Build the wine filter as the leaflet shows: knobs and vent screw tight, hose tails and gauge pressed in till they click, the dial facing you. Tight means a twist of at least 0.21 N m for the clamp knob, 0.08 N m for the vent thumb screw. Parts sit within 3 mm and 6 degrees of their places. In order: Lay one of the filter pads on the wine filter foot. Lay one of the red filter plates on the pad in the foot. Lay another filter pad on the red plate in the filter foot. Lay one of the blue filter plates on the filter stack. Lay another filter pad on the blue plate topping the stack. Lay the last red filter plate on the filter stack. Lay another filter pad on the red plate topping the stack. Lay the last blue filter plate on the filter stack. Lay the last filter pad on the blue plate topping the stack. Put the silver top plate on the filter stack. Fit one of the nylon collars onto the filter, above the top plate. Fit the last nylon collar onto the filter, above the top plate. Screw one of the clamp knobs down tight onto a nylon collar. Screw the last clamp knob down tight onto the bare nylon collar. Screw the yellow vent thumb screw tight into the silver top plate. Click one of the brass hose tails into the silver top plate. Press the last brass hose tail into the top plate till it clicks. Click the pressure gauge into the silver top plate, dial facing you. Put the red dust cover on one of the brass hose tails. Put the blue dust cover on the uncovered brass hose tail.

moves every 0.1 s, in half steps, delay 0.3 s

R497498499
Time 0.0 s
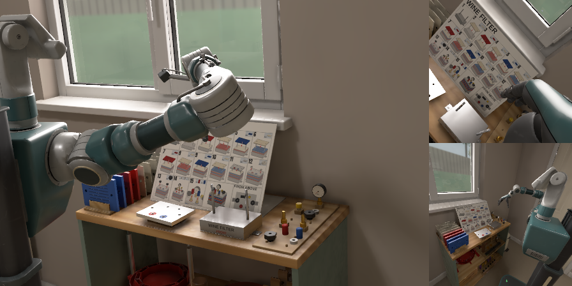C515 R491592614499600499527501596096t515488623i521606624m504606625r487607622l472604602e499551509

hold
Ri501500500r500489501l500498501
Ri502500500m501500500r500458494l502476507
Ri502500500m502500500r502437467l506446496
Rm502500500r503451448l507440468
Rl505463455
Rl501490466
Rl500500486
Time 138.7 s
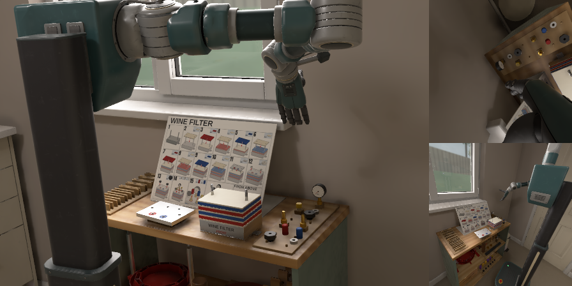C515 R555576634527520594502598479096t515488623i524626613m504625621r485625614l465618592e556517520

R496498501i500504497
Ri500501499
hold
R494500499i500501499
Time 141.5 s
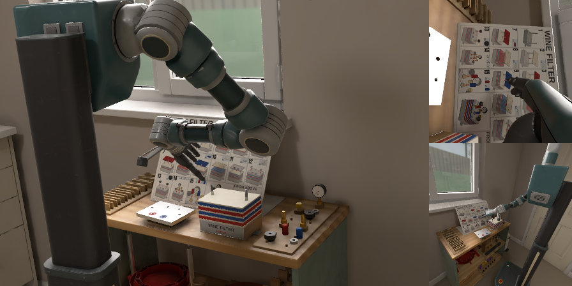C515 R475633648553583517479494598096t515488623i525632609m504625621r485625614l465618592e523581568

R428550514503560541500e408530517
R432548513503560541500e414520518
R447540514504554536500e426516508
R462534508503544529500e441514501
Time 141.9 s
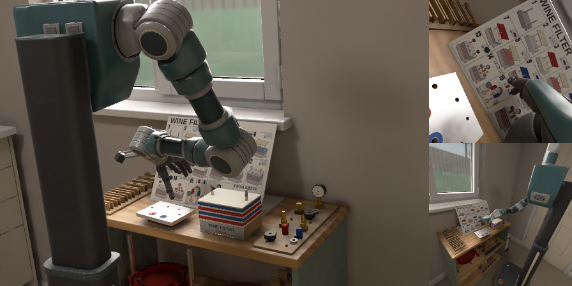C515 R458645650526597504523490597096t515488623i525632609m504625621r485625614l465618592e503592567

R479530504502528521500
R491534501501512509500
R499526498
hold
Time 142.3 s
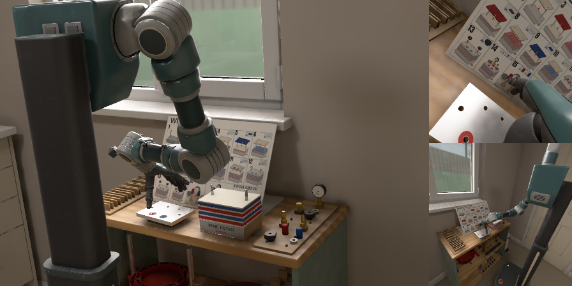C515 R448653653502600499559499581096t515488623i525632609m504625621r485625614l465618592e487596569

hold
hold
hold
hold
hold
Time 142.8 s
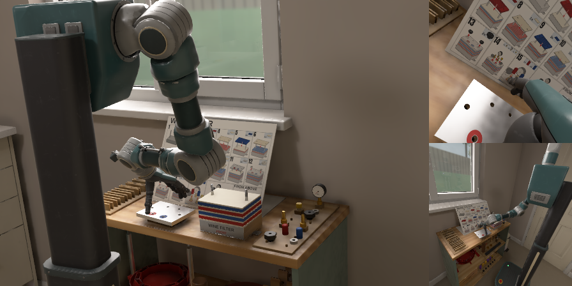C515 R447658653500600500561500579096t515488623i525632609m504625621r485625614l465618592e484597569

R500500500
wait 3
R494506499
R493514500
R493522500
R494526499502498499500
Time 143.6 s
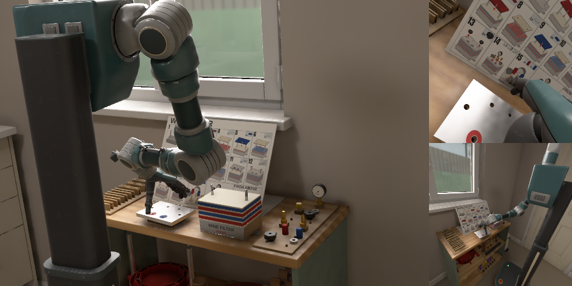C515 R448658653500600500561500580096t515488623i525632609m504625621r485625614l465618592e485597569

R496528498
R497526499
R497522499
R497516499
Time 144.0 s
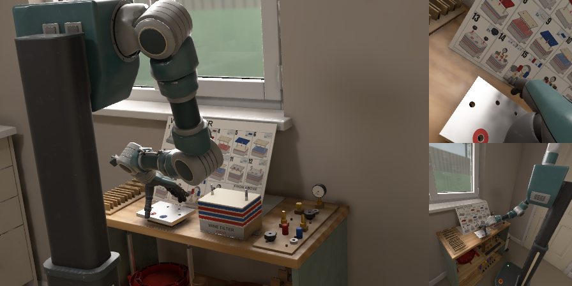C515 R446662653500600500560500580096t515488623i525632609m504625621r485625614l465618592e483597569

R499508498
hold
hold
hold
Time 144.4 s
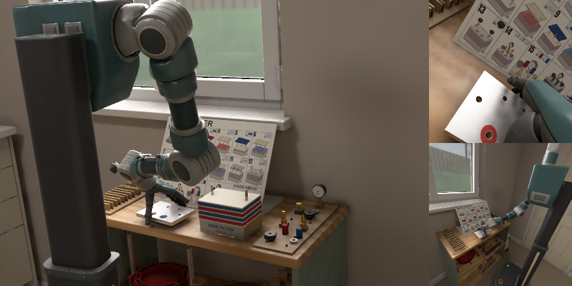C515 R446667653500600500560500580096t515488623i525632609m504625621r485625614l465618592e481597569

Rt499510501m500490503r501492504
Rt498517502m500483505r502484507
Rt498516502m500483505r501484507
Rt502508502m500483504r501484506
Rm500483504r501484505
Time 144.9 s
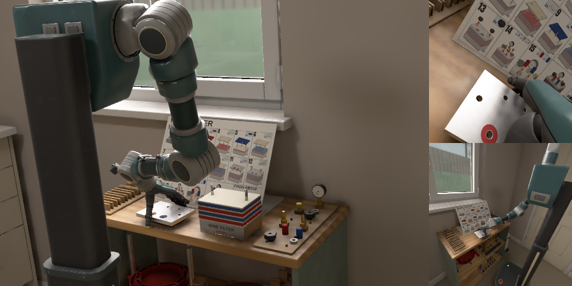C515 R446667653500600501560500580096t515490623i525632609m504622622r486623615l465618592e481597569

Rt504508502m501483503r501484505
Rt509509502m501483503r502484504
Rt509509502m501483502r503484504
Rt503510503m502483502r503483503
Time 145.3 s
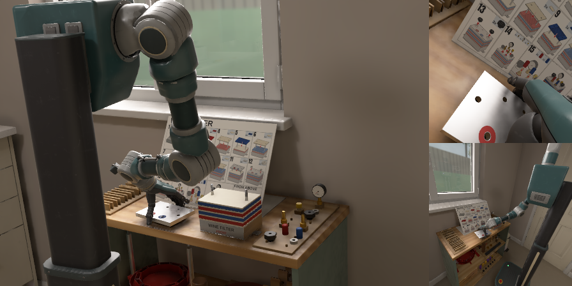C515 R447667653501600501560499580096t518492623i525632609m503612625r486613620l465618592e481597569

hold
hold
hold
R497484499
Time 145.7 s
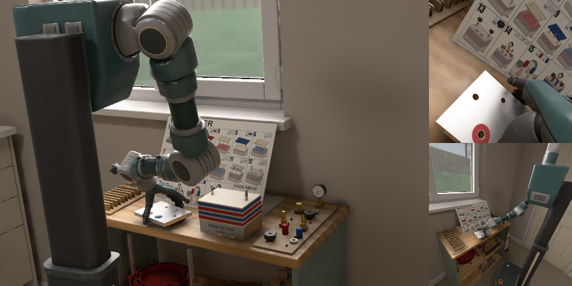C515 R447667653501600501560499580096t530489622i525632609m503607626r487605622l465618592e481597569

R502464499e517496503
R516444499498498501500
R530426495500494500500
R546414489500492500500
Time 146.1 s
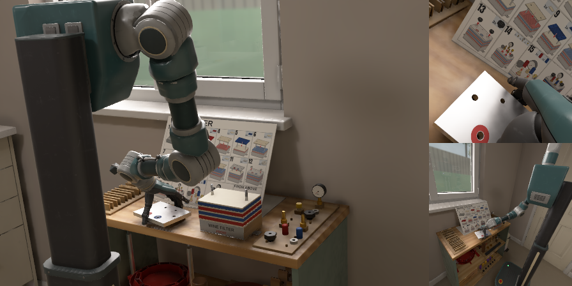C515 R446666653501600501560499580096t530486622i525632609m504605627r487604622l465618592e481597569

R555404485500492500500e570490483
R562404481500492500500e576484484
R565406479500492500500e574480482
R570412475500492500500e574476478
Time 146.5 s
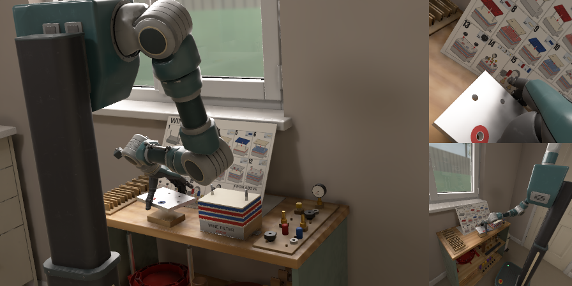C515 R452652652500600500557500582096t530486621i525632609m504604627r487603622l465618592e491596566

R577422471500492500500e577472471
R586442463499492498500e581466456
R593466456499492498500e582462443
R592500451499492498500e577460428
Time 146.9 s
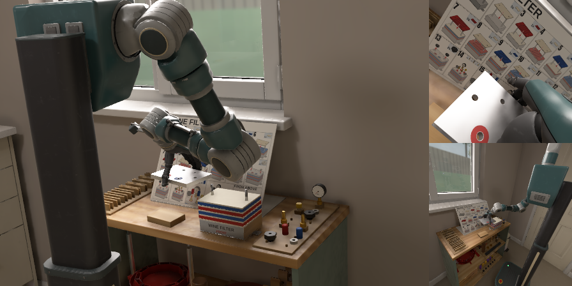C515 R467633647500600501552499585096t530486621i525632609m504604627r487603622l465618592e507592562

R590526451500494500500e567458423
R582542453e553460427
R571544458e541464439
R554528469
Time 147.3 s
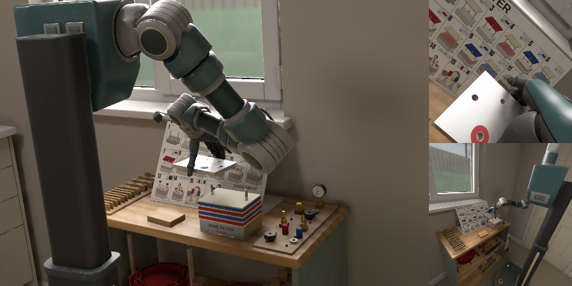C515 R486626639500600500547500588096t530486621i525632609m504604627r487603622l465618592e524585550

R539508479
R518496488
R504496495
hold
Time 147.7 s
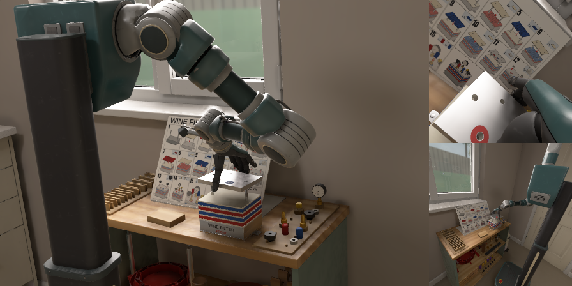C515 R502635630500600500546500589096t530486621i525632609m504604627r487603622l465618592e533577537

hold
R492496503499498498500
R486498504501496497500
R477500508501494494500
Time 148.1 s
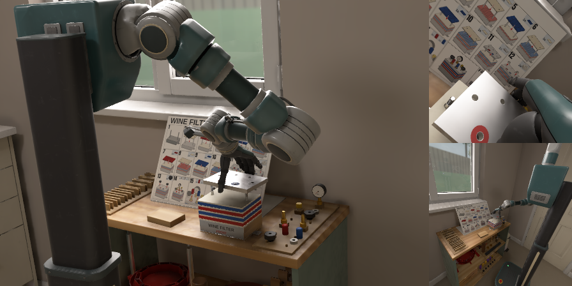C515 R505635629500600500546500589096t530486621i525632609m504604627r487603622l465618592e535576535

R472502509501492494500
R477504508501492497500
R484506505501494497500
R493508500
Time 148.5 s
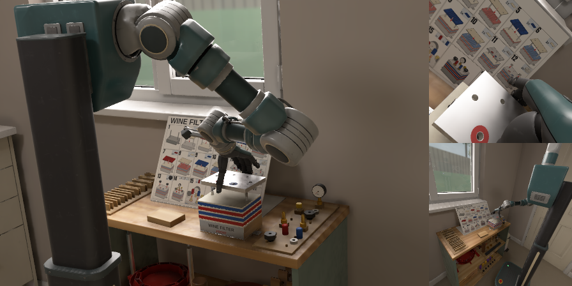C515 R502636630502600500544499590096t530486621i525632609m504604627r487603622l465618592e533577536

R496510498
R496510498
R496510498
R497506499
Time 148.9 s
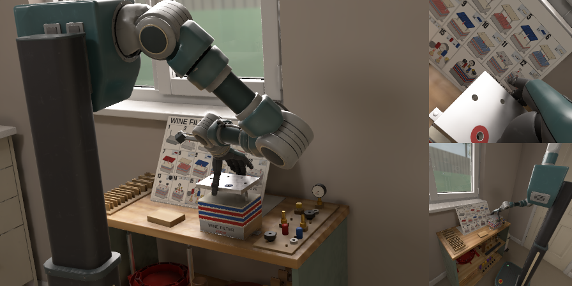C515 R499638631504600501539498592096t530486621i525632609m504604627r487603622l465618592e531579538

R497504499
hold
hold
hold
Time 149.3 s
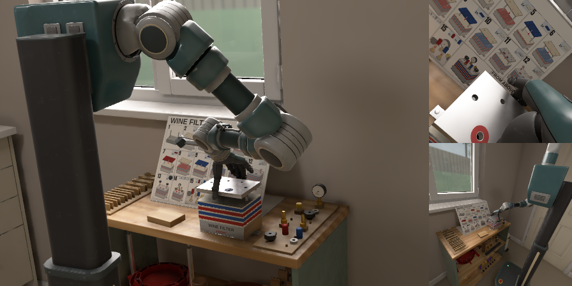C515 R499640631504600501540498592096t530486621i525632609m504604627r487603622l465618592e531580538

R497498499
R497502499
R497506499
R499510498
R499512498
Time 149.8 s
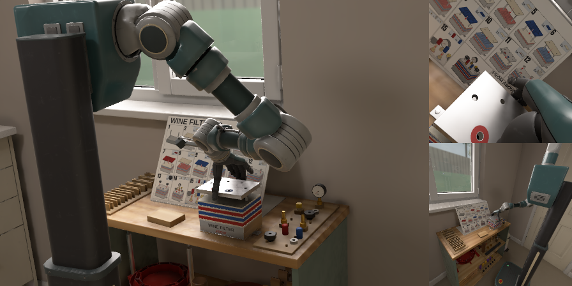C515 R499641631504600501540498592096t530486621i525632609m504604627r487603622l465618592e530580538

R497512499
R497510499
R496510498
R496508498
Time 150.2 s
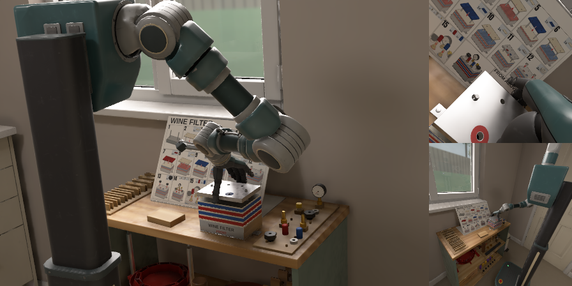C515 R499644631504600501540498592096t530486621i525632609m504604627r487603622l465618592e530581537

R496506498
hold
R498504497
hold
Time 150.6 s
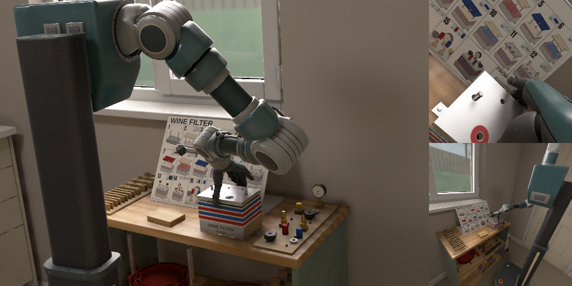C515 R499646631504600501540497592096t530485621i525632609m504604627r487603622l465618592e529582537

hold
R497498499t495491497m500510499r499508498
R497498499m500517495r498516494
Rm500517495r498516494
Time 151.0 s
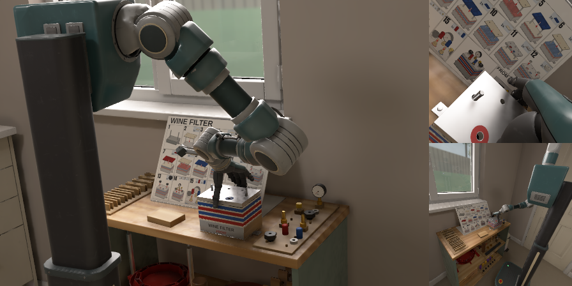C515 R499647631504600502540497592096t530485621i525632609m504604627r487603622l465618592e528582537

R497502499m500516494r498516493
Rt500498499m500509497r499509496
Rt500499500m500504499r500504498
hold
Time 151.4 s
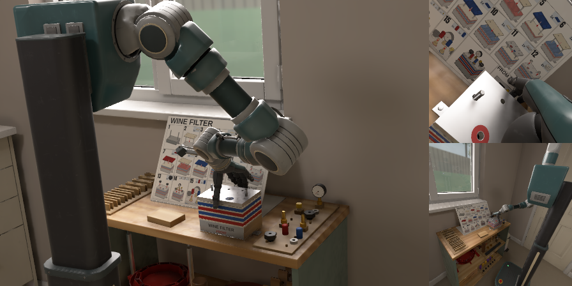C515 R499647631504600501540498592096t525478619i525632609m504619623r486617618l465618592e528582537

Rm500499500
Rm500499500
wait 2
R499488498
R499476498
R497464499e517484503
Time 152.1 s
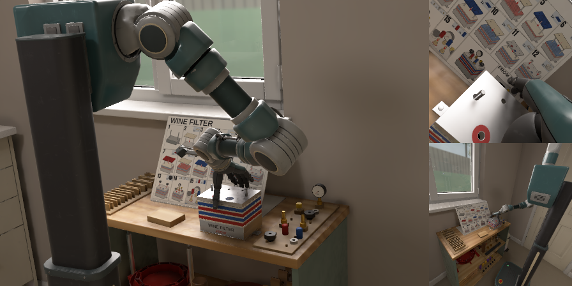C515 R499647631504600501540498592096t525476619i525632609m504627620r485625614l465618592e528582537

R497458499
R497460499
R497470499
R497484499
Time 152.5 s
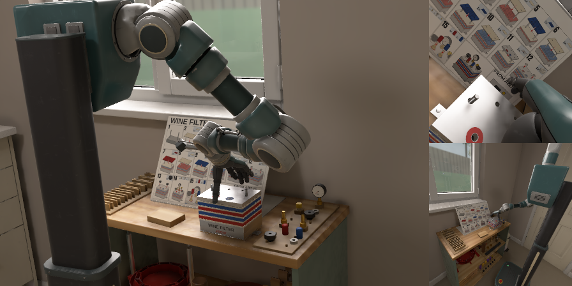C515 R499642631504600501540497592096t525476618i525632609m504627620r485625614l465618592e530581537

hold
hold
hold
Ri500500499
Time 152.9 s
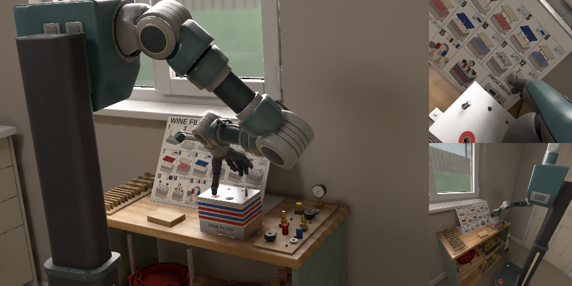C515 R499637631504600501540498592096t525476618i525632609m504627620r485625614l465618592e532579538

Rt497502501i500494505m500497501r500492504
Rt494507503i500484510m501490503r501457507l503479512
Rt492510504i499479512m502484504r504422482l510442510
Rt493509503i499481509m502484503r504430452l513426480
Rt496506502r508464451l510448456
Ri500496502r502494472l507480463
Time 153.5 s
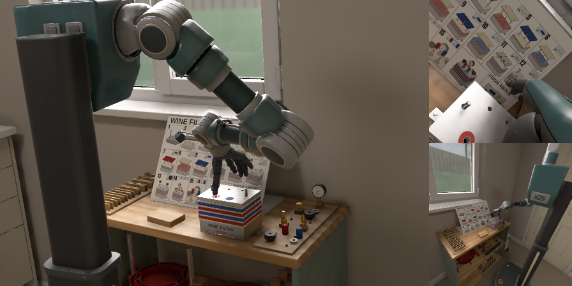C515 R499637631504600501540498592096t522478620i525624615m504623622r485609620l466613596e532579538

Rr500498492l501498483
Rr499501495l500500495
Rl500500497
R503494493t500510501i500494501m500493500
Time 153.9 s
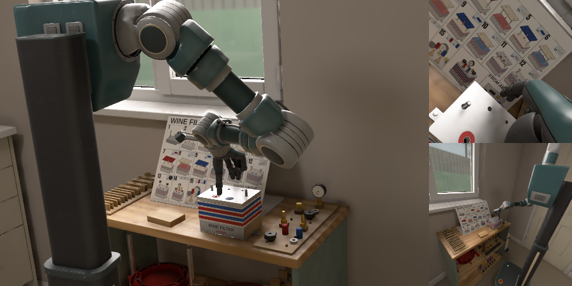C515 R499637631504600501540498592096t515488623i524606624m506607625r491540571l479539565e532579538

R513484487500502500500t500515501i500489501m500488500
R535486470500514500500t500515501i500488501m500487501
R565498445501536502500t500512500i500488500m500487500
R586512427501554502500t500513500i500488500m500488500e515474440
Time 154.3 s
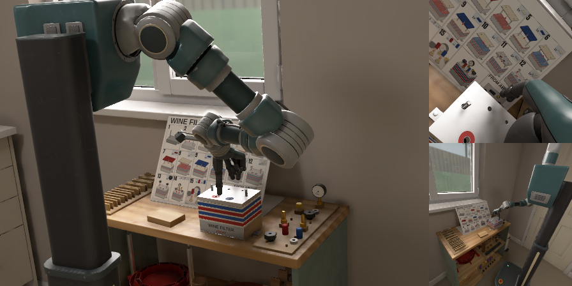C515 R500636631504600501539498592096t515491624i524604625m506605625r490540566l479539560e532578538

R593522422501564502500t500514500i500489500m500488500e510478446
R589532427501568502500t500513500i500489500m500488500e499490455
R583542433501570502500t500510500i500488500m500488500e488502467
R575554436501572502500t500507500i500488500m500488500e480514477
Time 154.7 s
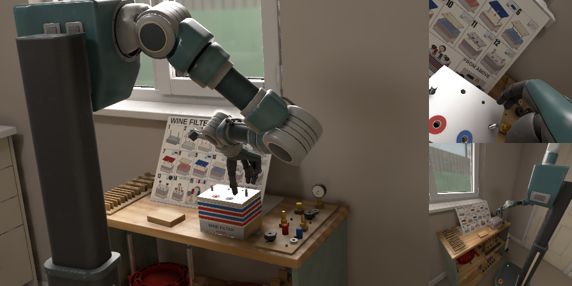C515 R512636621503600501560498580064t515509624i523587626m506588625r490540566l479539560e535574528

R568566439498572501500t500503499i500497499m500498499e471524485
R557570445498566501500t501516496i499492498m500492498r500500498l500500498e468530495
R544564457500556500500t500501500i500498500m500498500r501500500l501500500e469532504
R525552472500540500500t501509498i500494499m500494499r500500499l500500499
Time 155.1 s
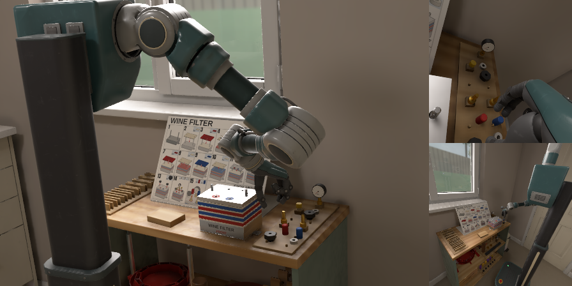C515 R531645607501600501591499541035t515523625i524572626m506572625r490540566l479539560e534574520

R508540487500522500500t499494502i501502501m500501501r500500501l500500501
R501526497i500501501
Ri500502501r500500501
R497500499
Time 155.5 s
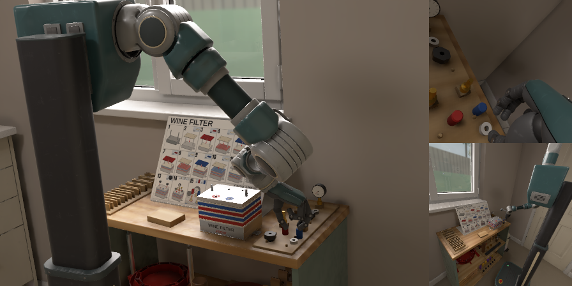C515 R541658598500600500600500501022t516530623i523567625m506567624r490540565l479539559e527580520

Rt500499500
hold
R497502499
R498508501
R497516502
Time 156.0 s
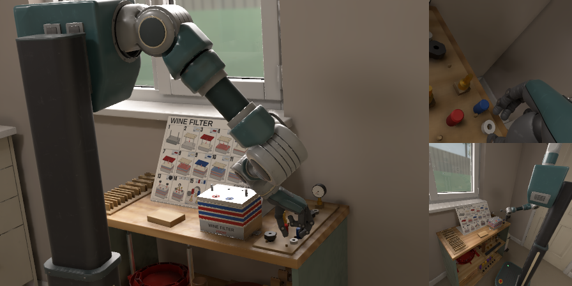C515 R541661597500600500600500497027t515526624i523568625m506568625r490540566l478539560e526582521

R497520502498500501500
R498520501
R497516499
R497510499
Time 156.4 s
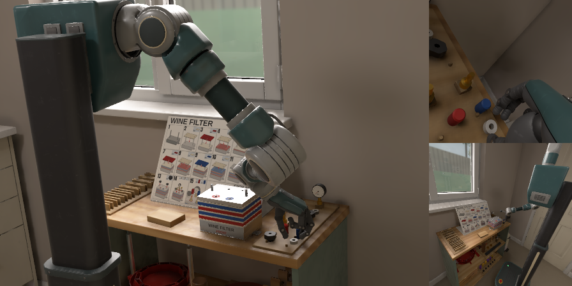C515 R541663597500600500600500498028t515526624i523568625m506568625r490540566l478539560e525582522

hold
hold
R497504499500498500500t501502500i500497500m500498500
Rt501504500i500495500m500496500
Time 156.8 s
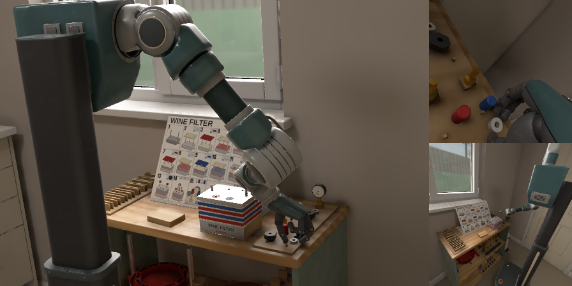C515 R541666598500600499600500497027t514526624i523568625m506568625r490540566l478539560e524584523

Ri500495500m500495500
R496504498t501505500i500494500m500495500
Rt501505500i500494500m500495500
Rt501505500i500494500m500495500
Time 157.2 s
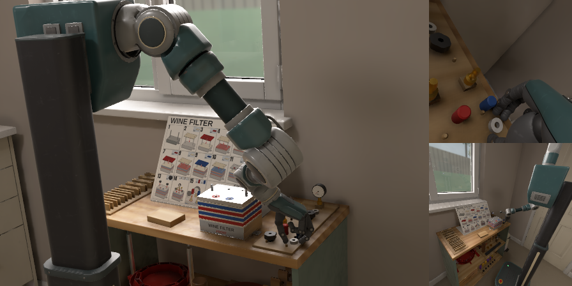C515 R541666598499600500600501498025t514526624i524567626m506566625r490540566l478539560e524584523

Rt501506500i500494500m500495500
R499504498499502498500t501503499i500498499m500499500
Rt501507498i499497499m500499499r500500499l501500499
Rt501511497i499496498m500498498r500500497l501500497
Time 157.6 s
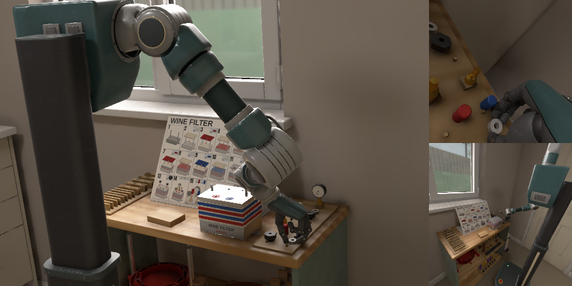C515 R541666598499600500600501498017t514528625i524560626m506560625r490540566l478539560e524584523

hold
Rm500497499r500500497l501500497
R499500498r500500497l501500497
R501488497
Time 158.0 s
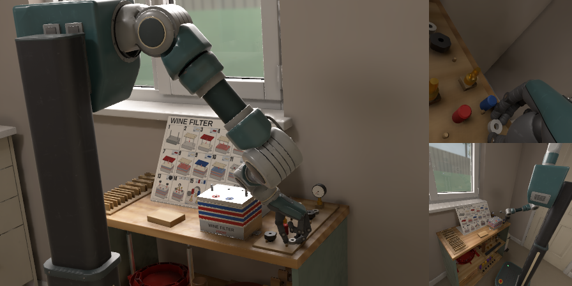C515 R541666598499600500600501498016t514529625i524559626m506560625r490540565l479539559e524584523

R499472498i499495499r500500497l500500498
R493458500
R488452503m500496498r500501498l500501498e516484495
R470440513500498500500e514486500
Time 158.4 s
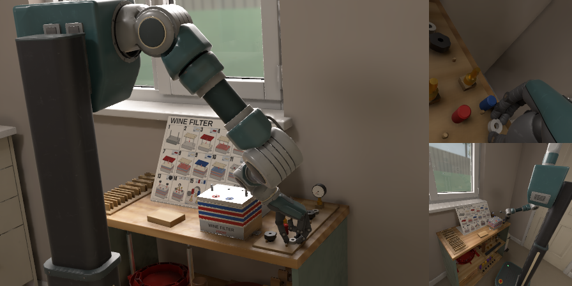C515 R541666598499600499600501498015t514530625i524559626m506560625r490540561l479539555e524583523

R449426524500496500500e507496507
R433414532500492500500r499501499l500501499e501504516
R425410542500490500500e496512531
R416420555500488500500e485522550
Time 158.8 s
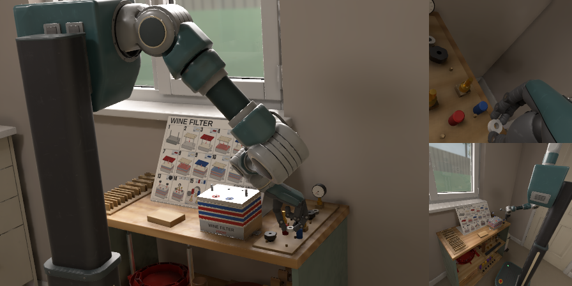C515 R539655599500600499600500498015t514530625i524559626m507560625r490541558l479540553e526581522

R410436567500488500500t502510498r500501499e474532570
R405456577498488501500e461536586
R404472583498490501500e450536595
R403486585500492500500e442532598
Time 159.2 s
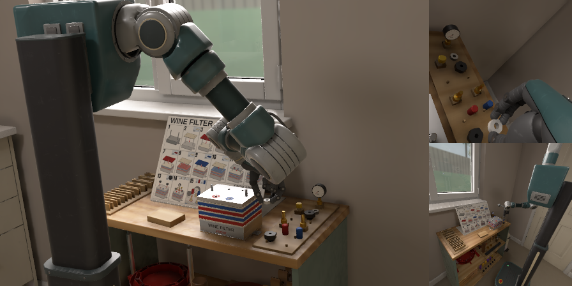C515 R523638608500600500600500505015t514530625i524559626m507560625r490541558l478541552e525584528

R405494584500492500500e439524593
R415498575e440516583
R430502561e449510567
R453512538
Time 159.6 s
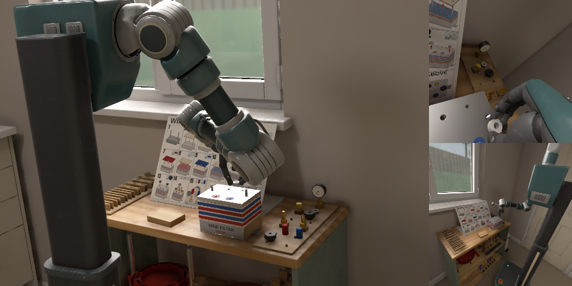C515 R503631625500600499599500513015t515530625i524559626m507560625r490542557l478541552e515591548

R478518517
R492514503
hold
hold
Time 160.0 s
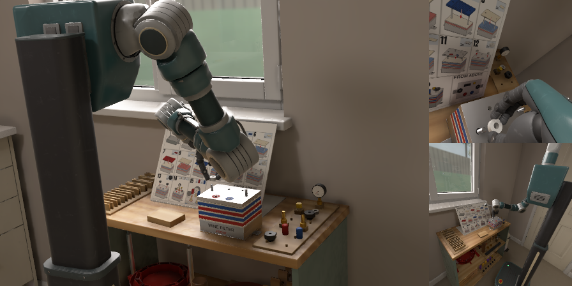C515 R489632638500600499599500515015t515530625i524559626m507560625r490542557l478541552e503594563

hold
R497500499503498501500
R497500499506498498500
R498504497508498497500
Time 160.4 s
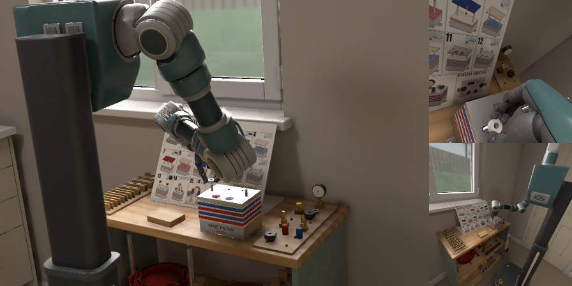C515 R488634639500600499599500515015t515530625i524559626m507560625r490542557l478541552e502594563

R498506497
R499508498
R498510501502500499500
R497512499
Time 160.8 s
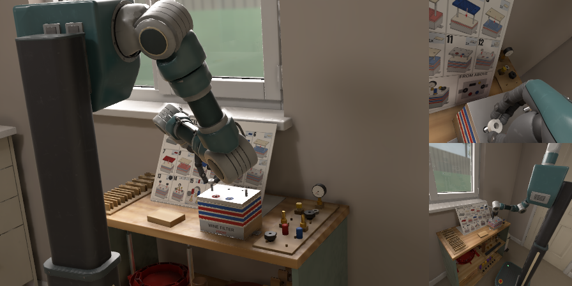C515 R488635638501600503599499516015t515530625i524559626m507560625r490542557l478541552e503594561

R496510498
R497510499
R497510499
R497510499
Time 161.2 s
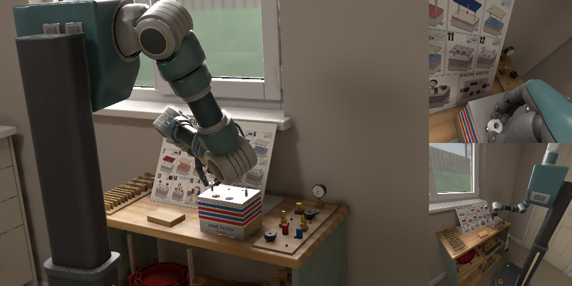C515 R488637639501600504599499516015t515530625i524559626m507560625r490542557l478541552e503595560

R497510499
R497510499
R499508498
R497506499
